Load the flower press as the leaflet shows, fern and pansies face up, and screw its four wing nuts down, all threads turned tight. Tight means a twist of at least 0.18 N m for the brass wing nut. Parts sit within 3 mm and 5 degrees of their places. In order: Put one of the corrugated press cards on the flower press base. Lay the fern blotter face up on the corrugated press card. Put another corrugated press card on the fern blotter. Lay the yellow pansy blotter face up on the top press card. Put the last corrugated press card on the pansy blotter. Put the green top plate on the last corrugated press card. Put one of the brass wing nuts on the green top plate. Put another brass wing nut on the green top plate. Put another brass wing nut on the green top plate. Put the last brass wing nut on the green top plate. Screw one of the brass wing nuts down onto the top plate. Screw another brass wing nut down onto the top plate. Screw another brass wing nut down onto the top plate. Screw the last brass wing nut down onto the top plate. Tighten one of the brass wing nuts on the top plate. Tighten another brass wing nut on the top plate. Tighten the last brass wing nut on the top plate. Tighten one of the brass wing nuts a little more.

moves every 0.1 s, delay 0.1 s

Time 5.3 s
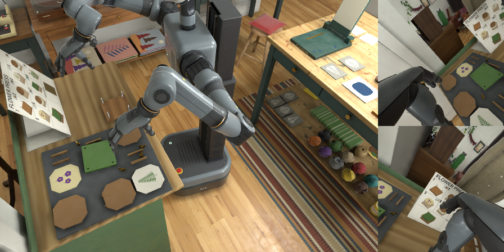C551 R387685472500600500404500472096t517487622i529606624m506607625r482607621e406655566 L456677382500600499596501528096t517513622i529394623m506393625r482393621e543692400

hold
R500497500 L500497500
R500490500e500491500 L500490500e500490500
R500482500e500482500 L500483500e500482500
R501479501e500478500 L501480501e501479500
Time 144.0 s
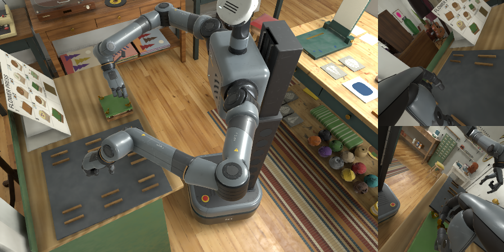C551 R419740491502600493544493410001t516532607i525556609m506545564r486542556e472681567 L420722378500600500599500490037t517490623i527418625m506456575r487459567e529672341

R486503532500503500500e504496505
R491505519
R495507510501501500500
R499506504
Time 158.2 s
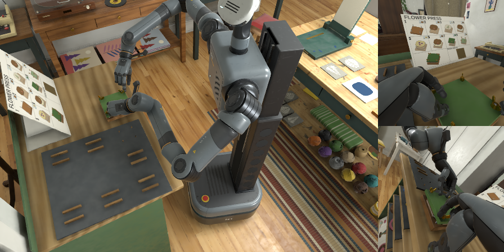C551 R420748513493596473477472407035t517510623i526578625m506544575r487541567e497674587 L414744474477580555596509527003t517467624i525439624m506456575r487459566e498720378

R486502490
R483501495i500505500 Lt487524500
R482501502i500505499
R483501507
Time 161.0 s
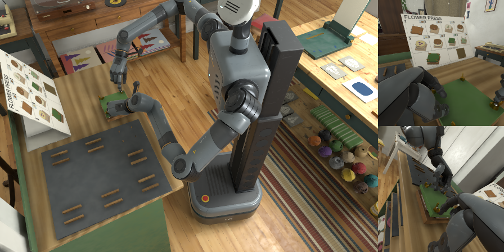C551 R415748517492596473477472407038t517510623i527585625m506544575r487541567e495675586 L414744473477580555596509527003t517467624i525439624m506456575r487459566e498720378

R510502490i500497500
R505502487
R502502489i500501501 Lt487522500
Ri500503501
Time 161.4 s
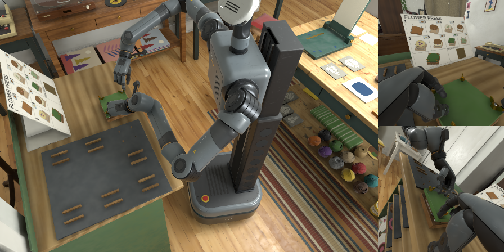C551 R419748515492596473477472407034t517510624i526578624m506544575r487541567e497674587 L414744474477580555596509527003t517467624i525439624m506456575r487459566e498720378

Ri500505501
Ri500507501
R500502498i501507500
R498498500i501508500 L500518499
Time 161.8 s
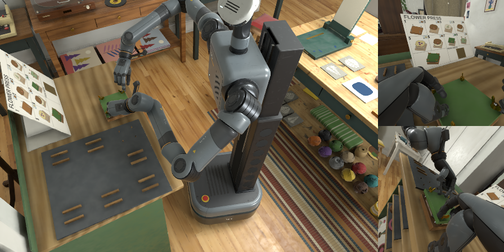C551 R419748514493596473477472407034t517510624i526578625m506544575r487541567e497674587 L414745474477580555596509527003t517467623i525439624m506456575r487459566e498720378

R497494502
R496487501i501507500 L500517499t487521501
R496483499
R489482494
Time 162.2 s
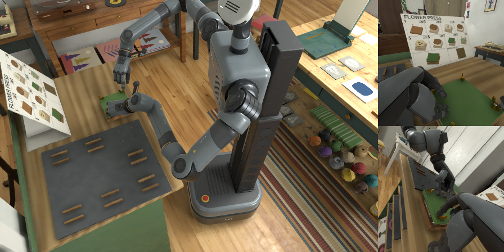C551 R419745515493596473477472407037t517510624i527584625m506544575r487541567e498673587 L414744474477580555596509527004t517468623i525439624m506456575r487459566e498720378

R478485488i500498500
R463493481i500496500e471514485 Lt487520501
R453499475e462519477
R451502473e461520472
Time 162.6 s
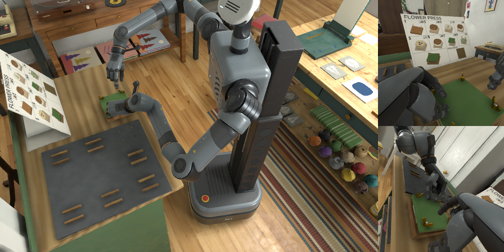C551 R411738510493596473477472407038t517510623i527585625m506544575r487541567e491675584 L414744474477580555596509527004t517468623i525439624m506456575r487459566e498720378

R456503476e465516471
R469507484 Lt487519501
R481511491 L501518498
R491509497
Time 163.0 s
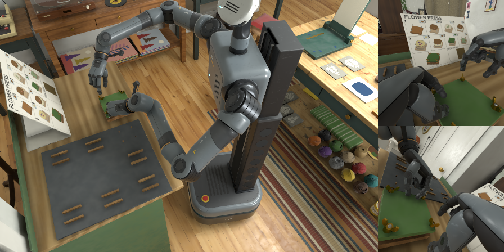C551 R393739500494596473477472407037t517510623i527583625m506544575r487541567e477682572 L414744473477580555596509527004t517468623i525439624m506456575r487459566e498720378

Lt487518501
hold
hold
R496506500 L499518499
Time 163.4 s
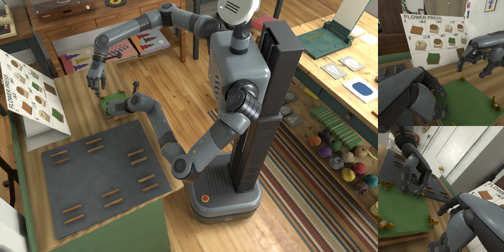C551 R392741499493596473477472407037t517510623i527583625m506544575r487541567e475683571 L414744474477580555596509527004t517468623i525439624m506456575r487459566e498720378

R494510501 Lt487518501
R495515501 L499518499
R496518501
R495513506
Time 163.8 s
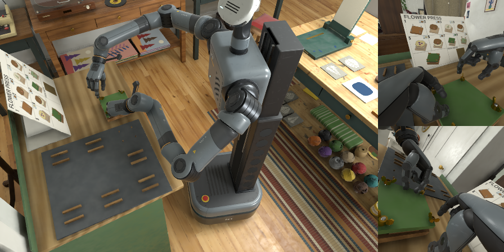C551 R391744500493596473477472407037t517510623i527583625m506544575r487541567e475685570 L414744474477580555596509527004t517468623i525439624m506456575r487459566e497720378

R493506511 Lt488517501
R496502514 Lt488516501
R502502514
R507502513i500496500
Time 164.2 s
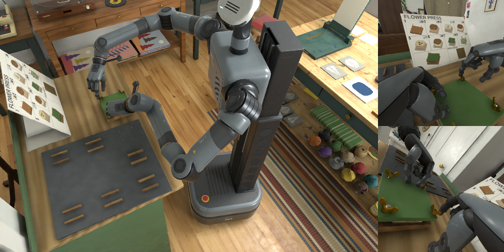C551 R390747503493596473477472407038t517510623i527586625m506544575r487541567e475687569 L414744473478580555596508527004t517468623i525439624m506456575r487459566e497720378

R512502509
R514502502i499495500 Lt487515501
R514502495
R510502490
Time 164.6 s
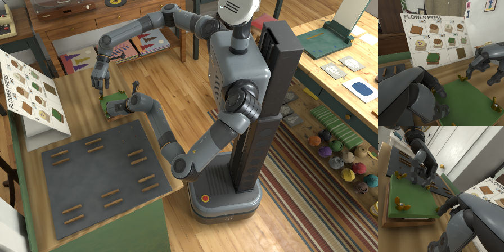C551 R394747507493596473477472407037t517510623i527583625m506544575r487541567e479686574 L414744474478580555596508527004t517468623i525439624m506456575r487459566e497720378

R505502487e499495500 Lt488515501
R499502485
R493502484i500503499
R488502487i500504499
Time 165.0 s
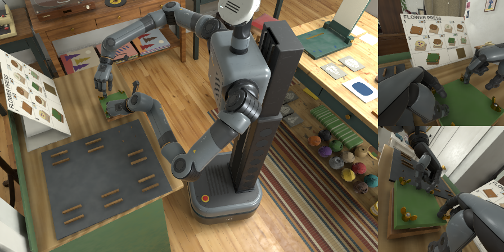C551 R398747502493596473477472407035t517510623i526578625m506544575r487541567e480684575 L414744474478580555596509527004t516468624i525439624m506456575r487459566e497720378

R484502492i500506500
R482502498i500506500
R482502504i500506500
R484502510i500504500
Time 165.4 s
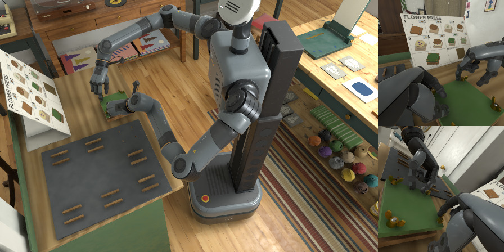C551 R393747498493596473477472407036t517510624i527582625m506544575r487541567e476686570 L414744474478580555596509527004t517468624i525439624m506456575r487459566e497720378

R488502514 Lt489515500
R494502516i500499501
R500502516i500496501 L499518498
R506502514i499494501
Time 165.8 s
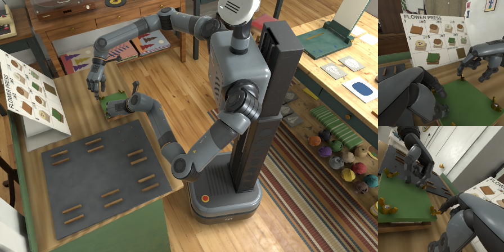C551 R389747502493596473477472407040t517510623i527589625m506544575r487541567e474687569 L414744474478580555596508527004t517468623i525439624m506456575r487459566e497720378

R511503510i499493500 Lt488514501
R514503503i499493500 Lt488513501
R515502497i499494500e508493509
R512502491 Lt488512502
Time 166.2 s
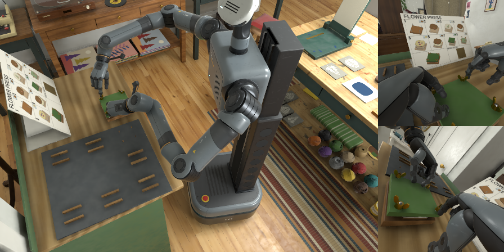C551 R394747507493596473477472407037t517510623i527583625m506544575r487541567e479686573 L414745474478580555596508527005t517469623i525439624m506456575r487459566e497720378

R507502487i500499500
R502503485
R496502484i500503500 Lt489513501
R489502486i500504500
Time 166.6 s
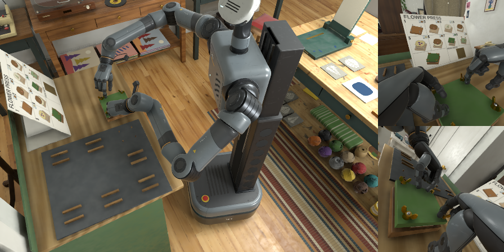C551 R398747502493596473477472407034t517510624i526578625m506544575r487541567e480685575 L414744474478580555596509526003t517467624i525439624m506456575r487459566e497720378

R484502490i500506500
R483502496i501506499
R482502502i501506499
R483502508i500505500
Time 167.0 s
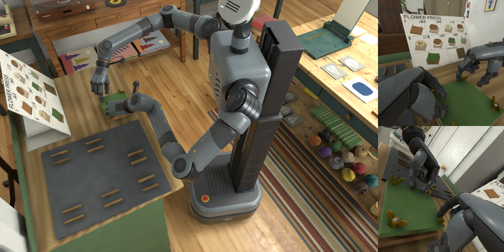C551 R395747498493596473477472407035t517510624i527580625m506544575r487541567e476687570 L414744474478580555596509527003t517467624i525439624m506456575r487459566e498720378

R486502513
R492502515
R499503516i500497500
R505503515i499495500e506494509
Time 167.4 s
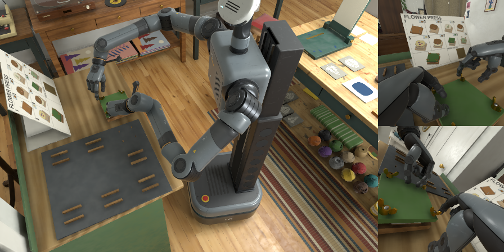C551 R389747501493596473478472407039t517510623i527588625m506544575r487541567e474688568 L414744473478580555596508527004t517468624i525439624m506456575r487459566e498720378

R509502511i499494500
R512502506i499493500
R514502500i499494500 Lt488513500
R513502494i499495500
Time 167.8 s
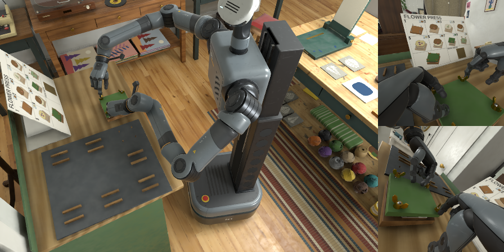C551 R393747506492596473477472407038t517510623i527584625m506544575r487541567e478686573 L414744473478580555596508527004t517468624i525439624m506456575r487459566e498720378

R509503489i500498500
R503502485
R497502483i500503500
R491502484i500505500 Lt489512501
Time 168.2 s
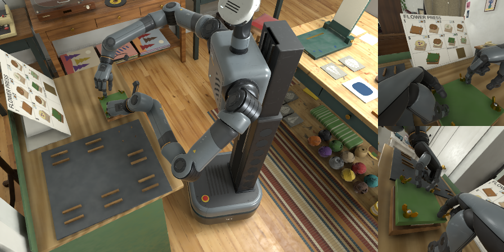C551 R398748504493596473477472407034t517510624i526578625m506544575r487541567e480685575 L414745474478580555596508526004t517468623i525439624m506456575r487459566e497720378

R487502488i500506501
R484502494i500506501
R482502500i500506500
R482502506i500505500
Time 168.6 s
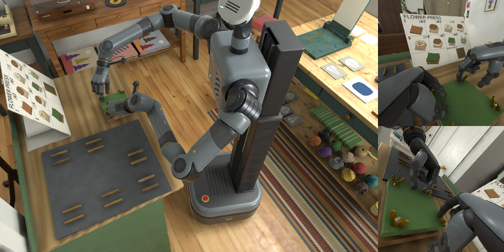C551 R395748498493596473477472407036t517510624i527581625m506544575r487541567e476687571 L414745474478580555596509526004t517468623i525439624m506456575r487459566e497720378

R485502510
R490501514
R496502516i500498500 Lt489512502
R502502516i500496500e506495508
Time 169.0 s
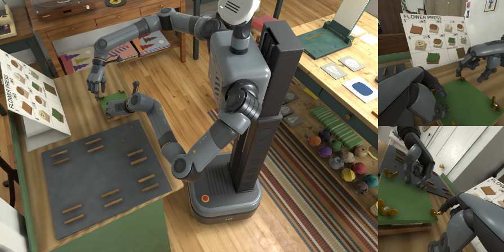C551 R390747501493596473478472407039t517510624i527588625m506544575r487541567e474688568 L414745474478580555596508527004t517468623i525439624m506456575r487459566e498720378

R508502513i499494500
R512502508i499493500
R514503502i499493499
R513503496i499495499
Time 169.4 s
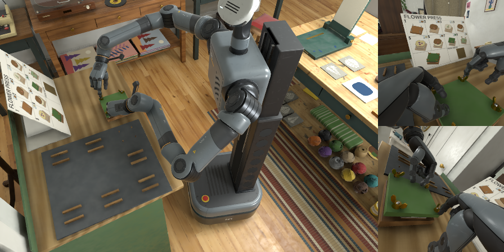C551 R393747506492596473477472407038t517510623i527585625m506544575r487541567e478686572 L414744473478580555596508527004t517468624i525439624m506456575r487459566e497720378

R511502491
R506502486 Lt488512500
R499502484i500502501
R493502484i500504501 Lt488513500
